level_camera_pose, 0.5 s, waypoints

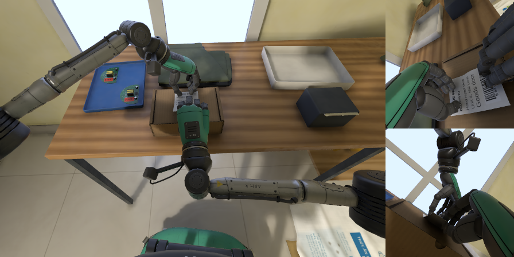R -23 385 332, -2 54 84, -8 -84 53, 0, tips 16 40 124, 22 55 125, 4 54 125, -12 48 121, -27 52 109. L -29 399 421, 0 100 1, -95 0 -31, 22, tips 15 -28 124, 21 -65 125, 4 -65 125, -13 -66 122, -28 -68 109. Base. Head 6 47. Camera 1265, -1 82 57, 100 1 0
R494596333498554584492416553000t500500500i500500500m500500500r500500500l500500500 L493600355500600501405500469022t500500500i500500500m500500500r500500500l500500500 B500500500 E500500

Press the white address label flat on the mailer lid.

R494596333498554584492416553021t499487500i499507500m500508500r499515501l500512500 L493601355500600500405500469022i500499500r500499500
